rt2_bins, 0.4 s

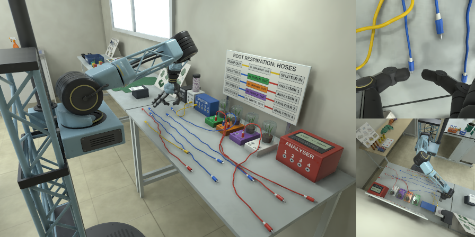R 704 496 43, -2 10 -99, -96 27 5, 22, tips 0 -24 158, 30 125 157, 0 22 160, -30 125 157. Base. Camera -23 -839 659, 46 78 -43, 86 -51 0

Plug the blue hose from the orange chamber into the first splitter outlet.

0 129 124 122 128 128 136 218 128 128 128 128 128 128 128 128 128 128 128 128 128 128 128
